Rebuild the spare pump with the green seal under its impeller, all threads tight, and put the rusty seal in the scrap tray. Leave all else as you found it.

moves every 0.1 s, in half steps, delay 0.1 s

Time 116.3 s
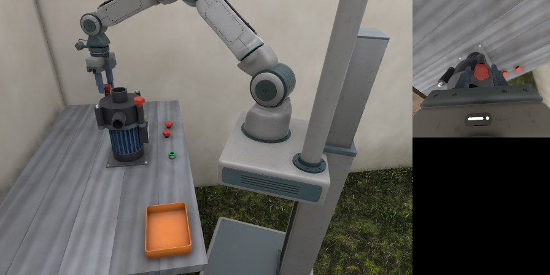C531 R407595492500600500550500587047e489507480

R500500500500626498500
R500500502501626498500e492498473
R500500500502612500500
R500500500500568500500
R500498500500526500480
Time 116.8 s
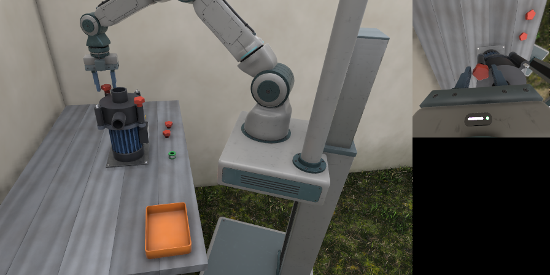C531 R407596492500600500600500503047e487506473

hold
hold
hold
R502500500500484500500
R502500500500442500500
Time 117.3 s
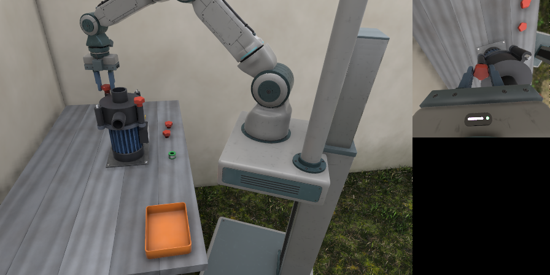C531 R407595492500600500600500502037e487506474

R502500500500400500500
R500500500498376500500
R500500500498372500500
R502500500499372502500
R502500500499374502500
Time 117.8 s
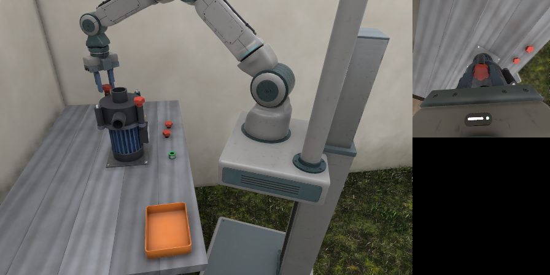C531 R407595492500600501554499584037e489507480

R502500500498374500500e511510539
R500500500498374500500
R500498500498374500500
R500498500498374500500
R500498500498374500500
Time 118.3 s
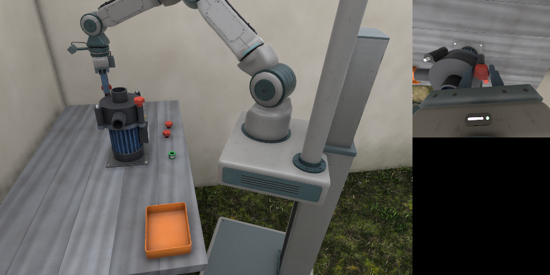C531 R407595492500600501450499586037e491510488

R500498500498374500500e507520537
R500498500498374500500
R500498500498374500500
R498498500500374500500
R498498500500374500500
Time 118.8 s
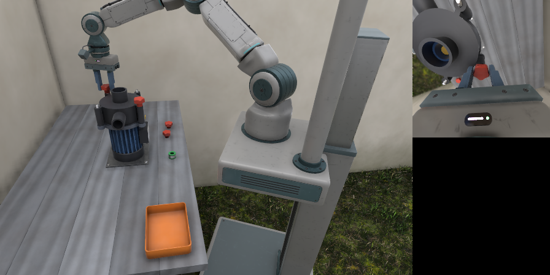C531 R407595492500600500400500495037e492515496

R498498500500374500500e503528532
R499498502500374500500
R498498500500374500500
R496496501500374500500
R496494501500374500500
